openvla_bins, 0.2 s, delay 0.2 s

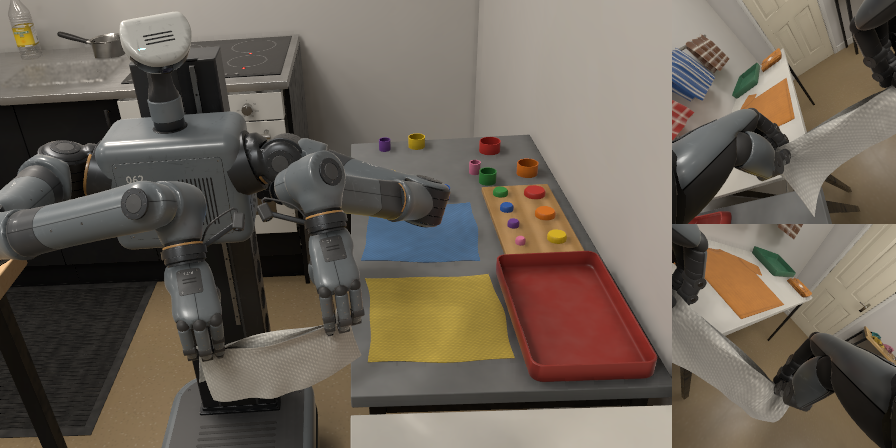R -183 187 989, 6 85 52, 24 49 -84, 0, tips 17 39 122, 24 50 125, 6 48 125, -13 47 121. L -7 147 1027, 7 85 52, -25 -49 83, 0, tips 20 -52 118, 25 -65 126, 6 -63 123, -14 -58 121. Base. Camera 829, -7 -86 -51

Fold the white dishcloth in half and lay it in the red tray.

128 128 128 128 128 128 0 128 128 128 128 128 128 128 128 128 128 128 128 128 128 128 128 128 128 0 128 128 128 128 128 128 128 128 128 128 128 128 167 128 128
